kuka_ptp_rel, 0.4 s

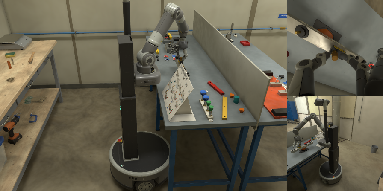R joints -16 30 33 105 -34 58 -71, 449 368 168, -1 4 -100, -40 92 4, 31, tips 0 -28 176, 30 124 157, 0 26 177, -30 125 156. Torso joints 808. Base. Camera -217 -1758 1078, 12 85 -51, 99 -15 -1

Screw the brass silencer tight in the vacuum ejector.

PTP_REL {A1 2.57, A2 1.62, A3 3.60, A4 -0.97, A5 -3.04, A6 2.42, A7 -18.67}
GRIP(22.7)
SET_thumb({thumb_x 0.0, thumb_y 5.0, thumb_z -1.0})
SET_index({index_x 0.0, index_y -1.5, index_z 1.8})
SET_middle({middle_x 0.0, middle_y -6.9, middle_z -0.9})
SET_ring({ring_x 0.0, ring_y -2.9, ring_z 2.4})
